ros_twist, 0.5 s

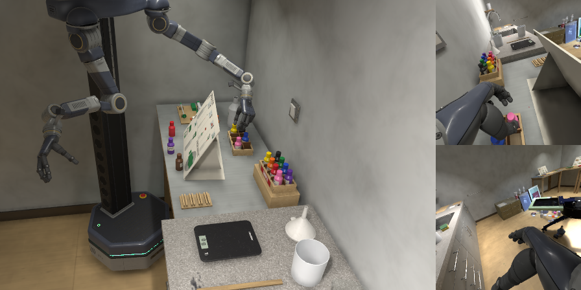R 358 -560 240, 76 7 -64, 9 -100 0, 96, tips 15 -12 123, 21 106 124, 4 106 125, -13 107 122, -28 104 102. L 563 271 159, -18 -34 -92, -86 51 -2, 39, tips 15 -20 124, 24 -74 125, 7 -74 125, -10 -40 66, -21 -39 60. Base. Camera 1420 -1107 1067, -48 69 -54, 79 61 6

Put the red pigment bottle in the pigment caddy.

right_twist: {linear: {x: 0.000, y: 0.000, z: 0.000}, angular: {x: 0.00, y: 0.00, z: 0.00}}
right_gripper: {position: 0.096}
right_thumb: {thumb_x: 0.000, thumb_y: 0.000, thumb_z: 0.000}
right_index: {index_x: 0.000, index_y: 0.000, index_z: 0.000}
right_middle: {middle_x: 0.000, middle_y: 0.000, middle_z: 0.000}
right_ring: {ring_x: 0.000, ring_y: 0.000, ring_z: 0.000}
right_little: {little_x: 0.000, little_y: 0.000, little_z: 0.000}
left_twist: {linear: {x: -0.092, y: -0.012, z: 0.161}, angular: {x: 0.00, y: -0.01, z: -0.72}}
left_gripper: {position: 0.040}
left_thumb: {thumb_x: 0.000, thumb_y: 0.000, thumb_z: 0.000}
left_index: {index_x: 0.000, index_y: 0.000, index_z: 0.000}
left_middle: {middle_x: 0.000, middle_y: 0.000, middle_z: 0.000}
left_ring: {ring_x: 0.000, ring_y: 0.000, ring_z: 0.000}
left_little: {little_x: 0.000, little_y: 0.000, little_z: 0.000}
cmd_vel: {linear: {x: 0.000, y: 0.000}, angular: {z: 0.000}}
